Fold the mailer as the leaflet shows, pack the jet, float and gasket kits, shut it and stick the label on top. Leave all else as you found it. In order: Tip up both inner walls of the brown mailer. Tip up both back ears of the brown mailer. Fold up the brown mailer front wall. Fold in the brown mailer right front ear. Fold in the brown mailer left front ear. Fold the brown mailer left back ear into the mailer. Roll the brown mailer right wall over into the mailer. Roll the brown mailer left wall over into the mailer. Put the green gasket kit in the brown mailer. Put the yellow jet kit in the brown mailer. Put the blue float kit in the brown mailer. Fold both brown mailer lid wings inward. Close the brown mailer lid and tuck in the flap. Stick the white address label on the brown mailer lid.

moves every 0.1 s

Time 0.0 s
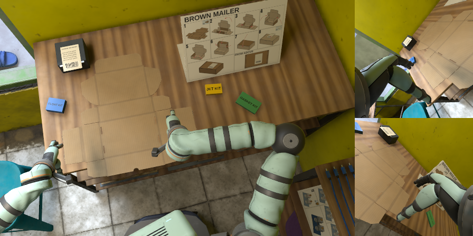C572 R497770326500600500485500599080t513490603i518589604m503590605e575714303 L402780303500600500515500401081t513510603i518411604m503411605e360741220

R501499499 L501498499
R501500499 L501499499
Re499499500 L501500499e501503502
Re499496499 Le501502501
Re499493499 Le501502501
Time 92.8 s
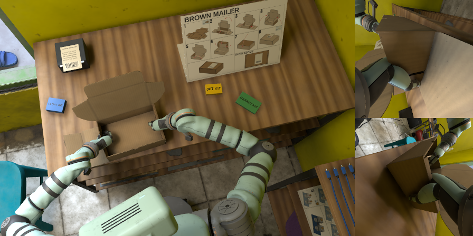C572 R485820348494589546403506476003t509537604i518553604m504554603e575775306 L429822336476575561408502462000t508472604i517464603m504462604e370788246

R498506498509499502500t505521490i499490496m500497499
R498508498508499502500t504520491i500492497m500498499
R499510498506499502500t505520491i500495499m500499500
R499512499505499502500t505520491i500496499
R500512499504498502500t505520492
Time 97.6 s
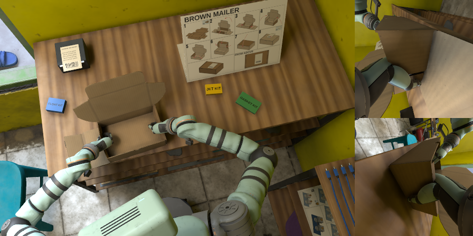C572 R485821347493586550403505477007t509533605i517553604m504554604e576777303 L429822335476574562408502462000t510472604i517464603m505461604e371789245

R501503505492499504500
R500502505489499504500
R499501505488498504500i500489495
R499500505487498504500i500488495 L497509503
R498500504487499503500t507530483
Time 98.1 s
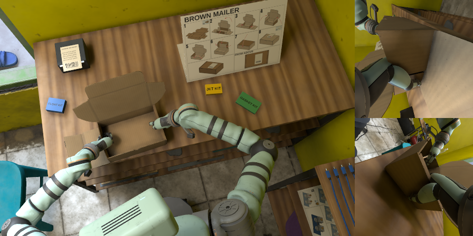C572 R485821348490595530403497476003t509537604i517553604m504554603e575772308 L429822335476574562408502462000t510472604i517464603m505462604e371789245

R497500503488499502500i500486494m500494498
hold
R497500501497499501500
hold
hold
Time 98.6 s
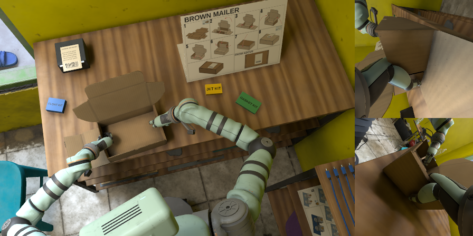C572 R485821348489597522403494476003t509537604i517552604m504554603e573771310 L429822335475574562408502462000t510472604i517463603m505462604e371789245

R498501500506500500500t507526486i500488495
R498502498513500500500t506521490i500492497m500496499
R498503497516500500500t505517492i501494498m500497499
R498504498516500500500t505515494i501496499m500498500
R498506498515499499500t504513495
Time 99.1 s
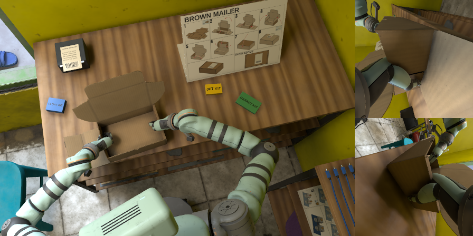C572 R485821348490589545403502476005t511536604i518553604m504554604e576773306 L429822335475574563408502462000t510472604i517463603m505462604e371789245

R498509497514499499500t503512495i500497499m500499499
R499512498511499501500t503513495i499499500m500501500
R500514499508498502500
R502515500506498502500t503515495i500501500m500502501
R502516500t503515495
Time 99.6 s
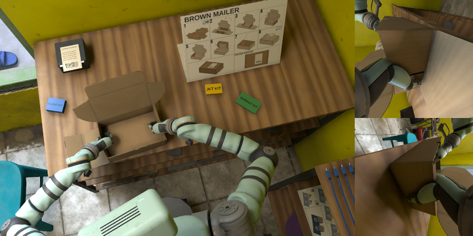C572 R484821348492583554403506477008t511532605i517552604m504555604e576777304 L429822335476574563408502462000t510472604i517463603m505461604e371788245

Rt503514495
hold
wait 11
Ri500501500
hold
hold
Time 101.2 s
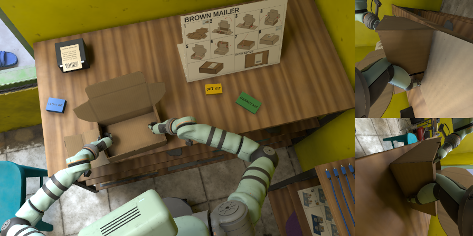C572 R484821347492584554403506477010t511532605i518554604m504555604e576777304 L429822334476574563408502462000t510472604i517464603m505461604e371788245

hold
hold
hold
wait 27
R501512504500499503500
R501508505495499503500t504522492i500495499m500498500
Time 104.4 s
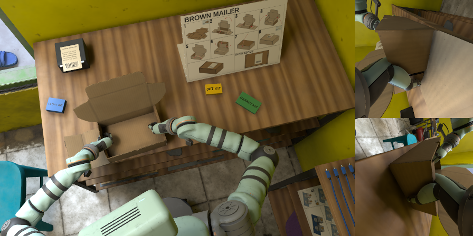C572 R485821347493585552403506477009t511532605i518554604m504555604e576776304 L429822334476574563408502462000t510472604i517464603m505461604e371789245

R500506505494498503500t506531485i499488496m500495498
R499506505497498503500t507534482i499486495m500493497
Rt506534481i499487495m500494497
R499506503m500495498
hold
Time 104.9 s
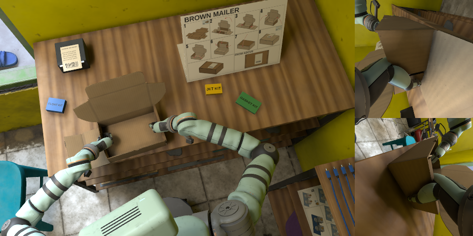C572 R485821347492588547403504477004t510535605i517550603m503552603e576774306 L429822334476574563408502462000t510472604i517464603m505461604e371789245

R499501503500500500500 L499501503500500500500
hold
Rt506532482i500486494
L500501499
R500501498
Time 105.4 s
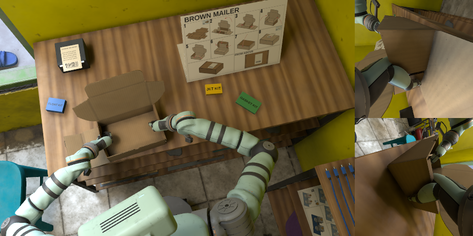C572 R485821348494588547403505478003t510536604i517551604m503553603e576774306 L429822335476575562408502461000t510472604i517463603m505461604e370788245

hold
R500501498499499502500 L500502500
R500502499495498503500 L499506500503501501500
R500502499491497505500 L499509500504501501500
R500501500490497504500 L499510500
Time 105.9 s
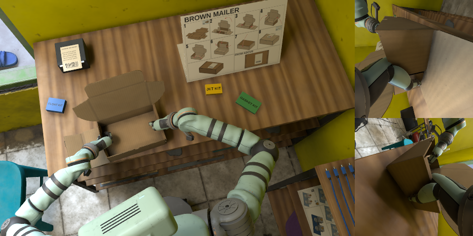C572 R485821348490592539403500476003t509536604i517551604m503553603e576772307 L429822335476574563408503462000t510472604i517463603m505461604e370788245

R499501500492498502500
R499501499497499501500
R499501498501499501500
hold
R499501499500499500500t508531483m501493498
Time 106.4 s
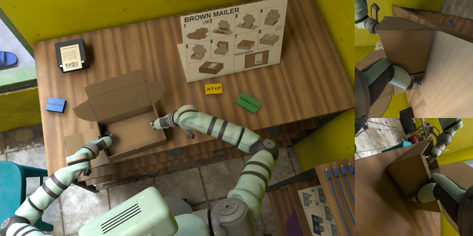C572 R485821348490593536403499475003t509536604i517552604m503553603e575771308 L429822335476575562408502462000t509472604i517463603m505462604e370788245

hold
hold
R499505498507499499500t508529485i500486495m500494498
R498508497514499499500t507526487i500489496m500495498
R499510497514499500500t505525488i500491497m500497499
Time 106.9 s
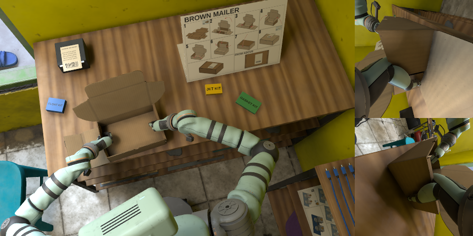C572 R484821348491587548403504475004t511535605i517551604m504552604e576773307 L429822335476575562408502462000t509472604i517463603m505462604e370788245

R500513498513499502500t505524489i500493498m500498499
R500513499512498503500t504524489i500494498
R501512500513497504500t504524490m500499500
R501511500514497505500t503523490i500495498
R501511500513497505500i500496498
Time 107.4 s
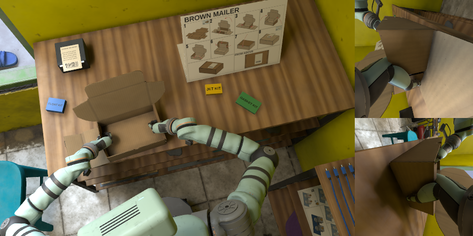C572 R484820349491580559403506476005t514533606i518550603m504552604e577777303 L429822335476575562408502462000t509472604i517464603m505461604e370788246

R501512500511497505500t501523490i500496499
hold
hold
R501509499501497504500i499497499
R501506499493497504500
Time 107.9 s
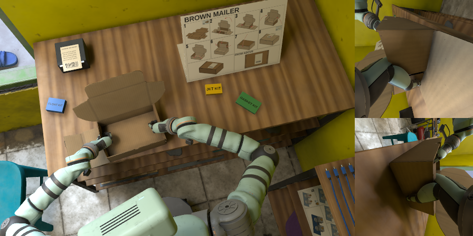C572 R484821348491583555403505475005t513533606i517550604m504552604e577776304 L429822335476575562408502462000t509472604i517464603m505462604e370788246

R501503500490497508500t501523491
R502500500490497512500
R501501500497498511500t504522491
R500504499504499508500
R501507498507499506500m500499499
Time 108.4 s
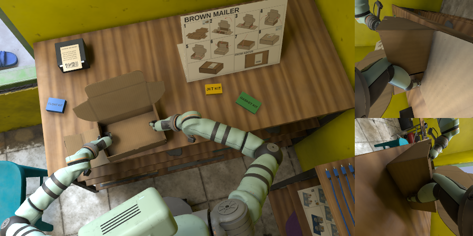C572 R484820348481586547403492476006t512533606i517550604m504552604e579772305 L429822335476575562408502462000t509472604i517464603m505461604e370788245

R501510498508498505500
R501511498
hold
hold
hold
R501512498506497504500
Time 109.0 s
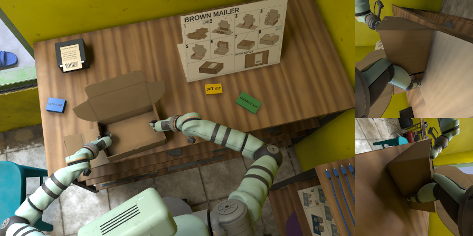C572 R484820348481585549403492476006t513533606i517550603m504552603e579773304 L429822335476575562408502462000t509472604i517464603m505461604e370788246

R501513498507498504500
R501514499508498504500
R501514499509497504500
hold
hold
hold
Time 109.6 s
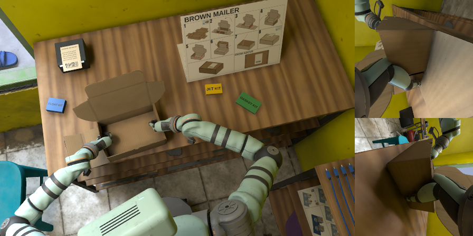C572 R484820348481584551403492476006t514532606i517550603m504552603e579774303 L429822335476575562408502462000t509472604i517464603m505461604e370788246

R501515499508497502500
R500515499509497499500
R500515500509497497500
R499514501509498497500
R499514501508498498500
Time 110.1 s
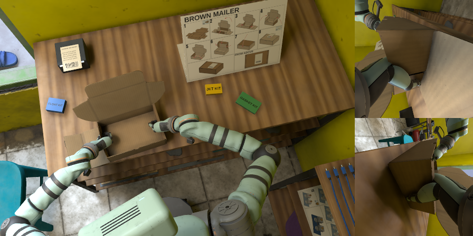C572 R484820348486584553403500475005t513533606i517550603m504552603e577775304 L429822335476575562408502462000t509472604i517464603m505461604e370788246

R500513501507498499500
R500513501507498500500
hold
hold
L500505500502499503500t505476491i498513493m499506496
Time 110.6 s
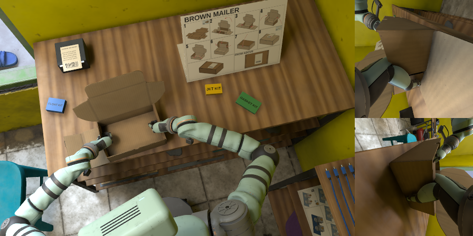C572 R484821348490583555403505475005t513533606i517550603m504552603e577775304 L429822335476575562408502462000t509472604i517464603m505461604e370788246

L501502499500498504500t502491498i500505498m500502499
L501500500499498502500t500501500i500499500m500499500
L500499500499499500500t500501500
L500496499498500499500t500501499i499497501m500498500
L499492498497500499500t500501499i500494502m501497500
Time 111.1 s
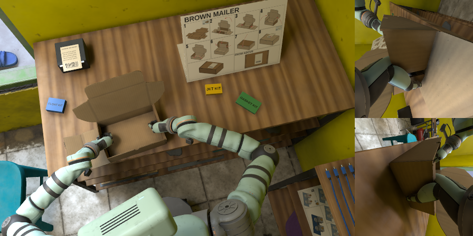C572 R484821348490582556403505474005t513533606i517550603m504552603e577775304 L429822334473577558408498460001t509475605i517464603m505460604e371788247

L498487498494500498500t501503499i500488502m501492500
L498481498491500496500t503507500i501481501m500488501
R500512501504499502500 L498473499489500495500t503505501i500484501m499487501
L498467501487500495500t502501501i500490500
L499467502486500494500t501497500m498495500
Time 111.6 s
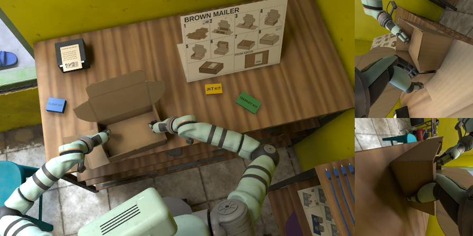C572 R484821348489582556404505474005t513534605i517551604m504552603e577775304 L428809332479588544408498460023t512481605i517445606m505446605e365777255

L502468504487500494500t501493500i500504500m498503500
L515470507490500496500t501492500i500505500
L530473511492500498500i500505500
L541480515494499499500t500495500i500506500m500505500
L548487518495499499500t500495500i500506500m500505500e535498542
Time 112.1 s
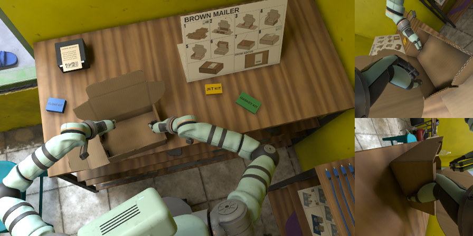C572 R484821348489582556404505474005t513534605i517551604m504552603e577775304 L439795337485595527409497460010t513472605i517450606m503450605e369766273

L550494519495500499500t500495500i500506500m500505500e540501539
L550499519494500498500t500495500i500506500m500505500e542500535
L550503520495500498500t500495500m500505500e544499530
L549506520495500499500t500495500e546500526
L543509518495500499500t501492497i500507497m501503498
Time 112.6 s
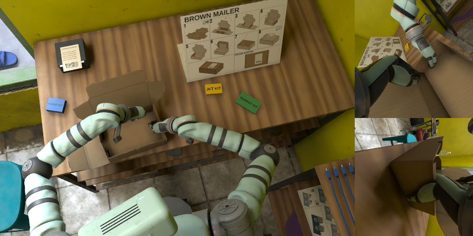C572 R484821348489582556404505474005t513534605i517551604m504552603e577775304 L464794346487598517409495460000t513467605i517457606m503456605e393766292

L536512516496500498500t502481492i499514494m501506497
L526512513496499498500t502479490i499515493m501506496
L517511509496499498500t502487495i499509496m500504499
L508506505498500499500t502497499i502503499m500500501
Lt501498499i502502499m499499501
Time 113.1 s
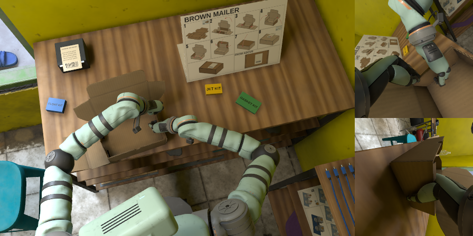C572 R484821348489582555404505474005t513534605i517551604m504552603e577775304 L480800353489599508409493460000t512464604i517458605m504459605e407766297

Lt501498499
hold
L499500501m500501500
hold
L499503501499500500500
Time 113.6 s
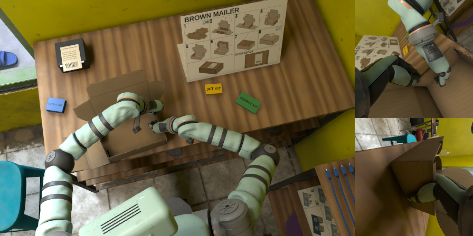C572 R484821348489582555404505474005t513534605i517551604m504552603e577775304 L480800353489599508409493460000t512465604i518457605m503458605e407766297

L499507503498499499500
L499509503499498499500
L499508502
L499507501
L499507500
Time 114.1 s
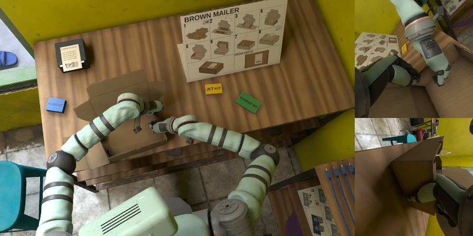C572 R484821348489582556404505474005t513534605i517551604m504552603e577775304 L480804354490599507409494458000t512465604i518459605m503459605e408768296

L499507500499500500500i500501500
L500508501t501497498
L500508501m500499500
Lt501496498
hold
hold
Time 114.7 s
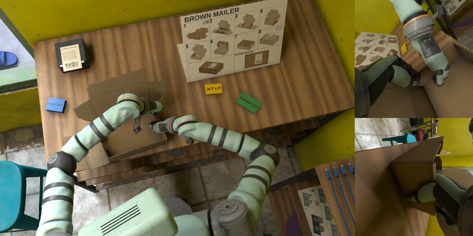C572 R484821348489583555404505474005t513534605i517551604m504552603e577775304 L480805354490599507409494458000t511467604i518461604m503461603e408768296

L499509500i501497501
L499511500t500496499
L499512500
L500511501
L500511501
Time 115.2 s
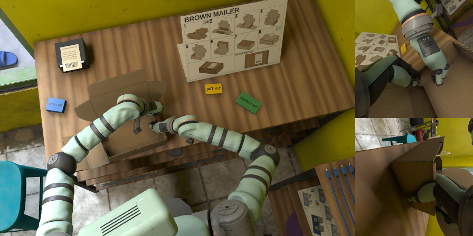C572 R484821348489582555404504474005t513534605i517551604m504552603e577775304 L480806354490599507409494458000t511468604i518462604m504464602e408769296

hold
hold
Rt502519492i500497499m500501500
R499513501t501518493i501498499 Lt500496498i501496501
Rt501517494m500501501
Rt501516494i500499500
Li501495502
hold
Rt502515495 Lm499494503
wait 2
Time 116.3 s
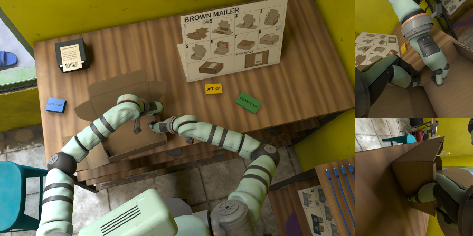C572 R484821348489583555404504473006t512534605i517552604m504554604e577775304 L480806354490599507409494458000t511469604i518462603m504464601e408769295

R500509501502500501500t502516494 L499505501
R501506501499500499500 L499499501t500496499
R500503502498500499500 L500494501
R499501502496500499500 L500490500
R498500501496500498500 L500490499m500499501
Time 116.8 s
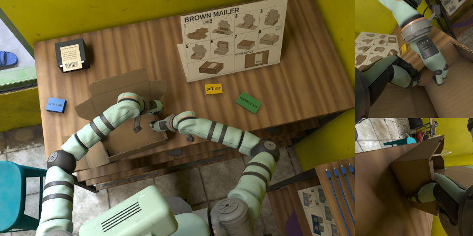C572 R485821349491587549404505473005t511536605i517554604m504555604e576772307 L480804354490599506409493459000t512466603i519458605m503458604e408768296

R499499500497500499500i500496499 L499493499t500496499i500501500m501501500
R499499499 Lt501491497i499505498m501503499
R499500498500499500500 Lt501489495i499507497m501504498
Lt500497499i500502499m500501499
R500500499500500500500 Lt499501500i500499500m499500500
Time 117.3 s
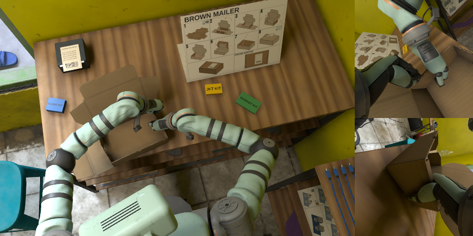C572 R484821349492588546404505472005t511537604i517554604m504556605e576771308 L480802354490599506409493458000t512463602i519459605m504459604e408767297

Lm499500500
Rt503512496m500497499 Lm500501500
L499499498
L499499496t500499500
hold
Li500501500
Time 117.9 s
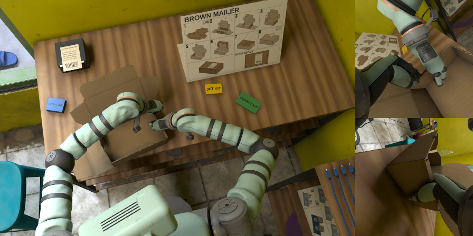C572 R484821349492588546404505473005t511537605i517554604m504556605e576771308 L480802353490599506409493458000t511465603i519457605m503458605e407767296

Li499501500
hold
Rt504515494i500493498m500495498 L496498498500500499500t499498500i499502499
Rt505520491i500490497m500493498 L484493496501499497500
R499500499500501500500t505521490i500489496m500493497 L471488491501498494500
R498500499500503500500 L460486483500498493500
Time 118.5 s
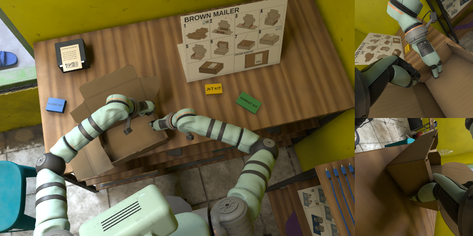C572 R485821349492588546404505474004t511538604i517553604m504556604e576771308 L471799351496600507410499457000t511465603i518458605m503458605e399768293

R497500500500505500500t505521491 L456487473500498493500
R497500501500507500500 L462492462500498493500
R497500501500507500500 L471498456500498493500
R497500501501507500500 L481504455500498493500e470517462
R497500502501507500500 L489508460499498493500i499502500e480519464
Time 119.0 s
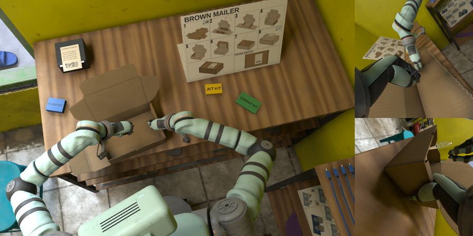C572 R483821350497589546401504485004t511538604i518554604m504557604e574774307 L456798329509599509412512453000t511464603i518458605m503458605e376774275

R498500502500508499500 L495509469499498493500
R499500502500507499500 L499508480500499494500i499503499
R499500501501504499500 L501505490
L501501497
hold
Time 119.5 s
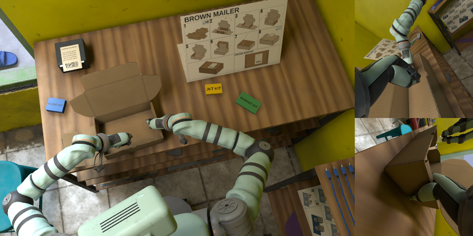C572 R483821350500589546400504491004t511539604i518554604m504557604e573776306 L455801322515598509414518452000t511465603i518458605m503458605e373780265

hold
L500499499
Rt506519492m500491498
R500501500t506517493i500490497m500492498 L496502495
R500502500t506515494i500491498 L490505489
Ri499492498m500493498 L491507490
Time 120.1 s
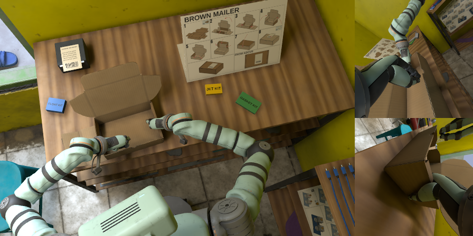C572 R483821350500589546400504491004t511538605i518554604m504557604e573776306 L453803319515598509414517452000t511465603i518458605m503458605e371780262

Rt506514495 L496509496
Ri499493498 L500509499
Rt506513495 L501508499
Rm500494498 L500508498t500497500
L500509497
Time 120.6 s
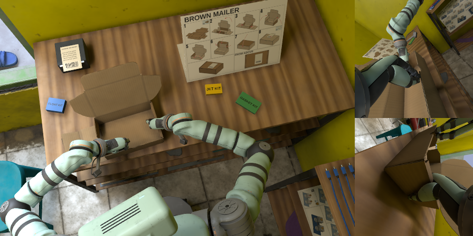C572 R483821350500589546400504491005t511538605i517554604m504557604e573776307 L453805319516598509414518452000t510465604i517459605m503458605e371781259

L500509497
L500509498t500497499
Li500501500
L499509499
hold
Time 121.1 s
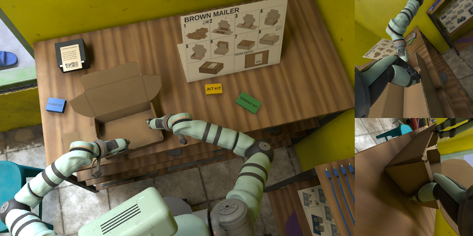C572 R483821350500589546400504491005t511538605i517554604m504557604e573776307 L453805318516598509414518452000t510465604i518460605m503458605e371782259

hold
R500502499502496501500 L499509501t500498499
R499503498504491502500 L499509502
R499503498504489503500 L498509503
R499504497504489503500i500495498m499496499 L498509503
